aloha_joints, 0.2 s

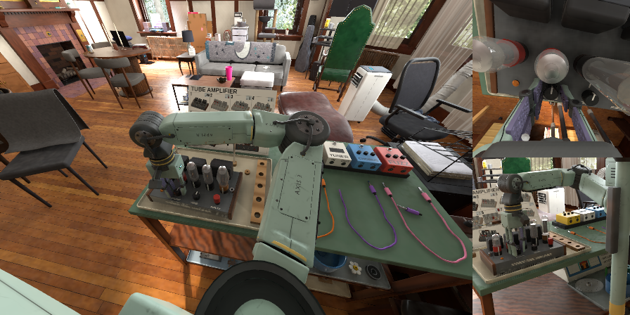R joints 9 104 -81 121 -73 91 -83, 469 322 80, 0 0 -100, 26 -96 0, 31. Torso joints 602. Base. Camera 234 26 536, 69 23 -69, 32 -95 0
[0.166, 1.809, -1.409, 2.108, -1.283, 1.584, -1.443, 0.26, 0.602, 0.000, 0.000, 0.000]

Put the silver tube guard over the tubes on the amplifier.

[0.167, 1.837, -1.363, 2.083, -1.236, 1.614, -1.447, 0.26, 0.602, 0.000, 0.000, 0.001]
